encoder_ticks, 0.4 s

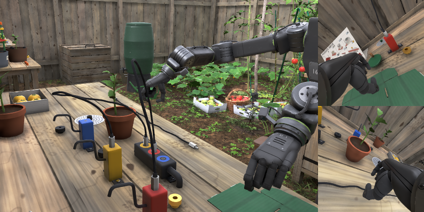R joints 65 49 -66 85 44 -60 52, 658 -286 80, 12 6 -99, 98 -19 11, 14, tips 14 20 91, 14 58 91, 6 36 62, -8 34 56, -18 33 50. L joints 74 50 -82 92 31 -65 80, 654 293 82, 24 3 -97, -88 -40 -24, 14, tips 14 -21 90, 14 -58 92, 5 -36 62, -8 -34 56, -18 -33 49. Torso joints 678. Base. Camera 982 649 391, -33 -89 -31, -94 35 2
2788,2605,1300,3020,2551,1366,2642,14,14,20,91,14,58,91,6,36,62,-8,34,56,-18,33,50,2885,2620,1112,3090,2397,1309,2957,14,14,-21,90,14,-58,92,5,-36,62,-8,-34,56,-18,-33,49,678,0,0,2048

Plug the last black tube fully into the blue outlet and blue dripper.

2787,2605,1300,3020,2551,1367,2642,14,14,20,90,14,58,91,6,36,62,-8,34,56,-18,33,49,2885,2619,1112,3090,2396,1309,2957,14,14,-21,90,13,-58,91,5,-36,62,-8,-34,55,-18,-34,49,678,-13,-123,2084
